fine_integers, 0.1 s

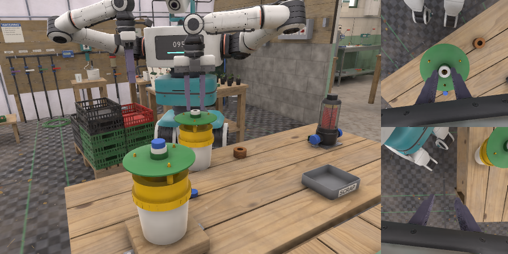R 301 -150 303, 0 0 -100, 87 50 0, 54. L 379 109 222, -1 0 -100, -26 97 0, 34. Base. Camera 1212 280 452, -92 -21 -34, -21 98 -3
30065,-14980,30261,15778,27164,-3,5394,37870,10901,22216,4103,-31081,31,3373,0,0,0

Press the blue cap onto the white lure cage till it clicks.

30059,-14981,30263,15772,27175,-14,5394,38516,10995,23599,4107,-31098,53,3673,11,-7,-2
